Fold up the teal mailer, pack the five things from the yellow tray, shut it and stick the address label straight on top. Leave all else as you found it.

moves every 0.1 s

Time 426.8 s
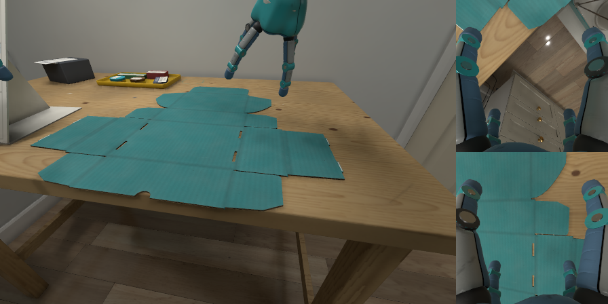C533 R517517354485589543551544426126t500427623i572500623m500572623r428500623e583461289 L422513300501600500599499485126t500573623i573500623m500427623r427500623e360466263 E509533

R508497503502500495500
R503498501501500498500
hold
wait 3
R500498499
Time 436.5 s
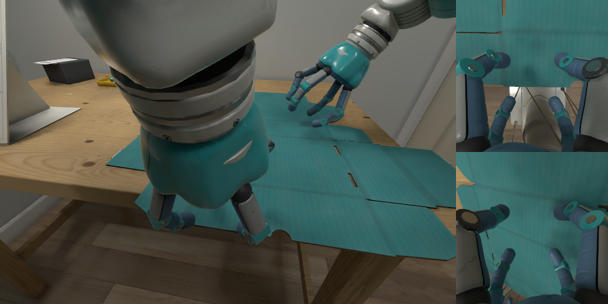C533 R539537348448585509548538421068t500459623i541500623m500540623r460500623e603480282 L498539286506593537580473554068t500541623i541500623m500460623r459500623e439471310 E509533

L500526497
L500514499
L500503499500501500500
hold
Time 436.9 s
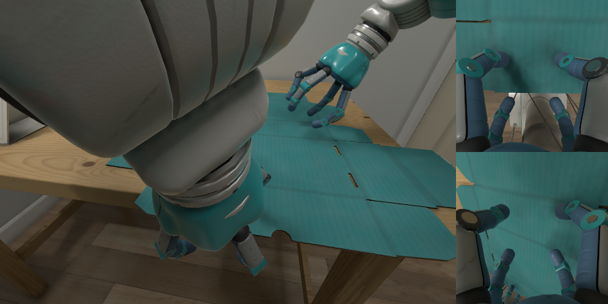C533 R539537348448585509548538421069t500459623i542500623m500541623r459500623e603480282 L498546286506593537580473553069t500541623i542500623m500459623r458500623e440477309 E509533

hold
R500507500 L501502504505500499500
R500514501 L502502509509499499500
R500516500 L502493512508499499500
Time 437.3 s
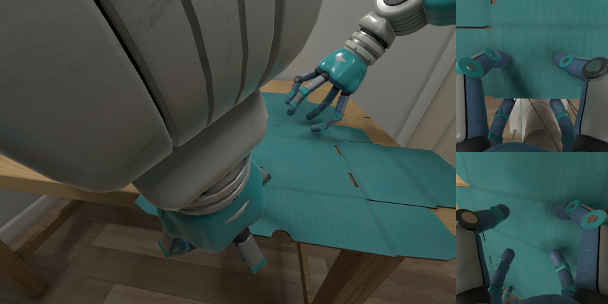C533 R539540348448585509548537421069t500459623i542500623m500541623r459500623e602482282 L498547288507590543580469552069t500541623i542500623m500459623r458500623e441477309 E509533

R500512500 L502479514505500499500
R500510499 L502464513498500500500
L502453514491500502500
Ri501500501 L503449518487500503500r501500500
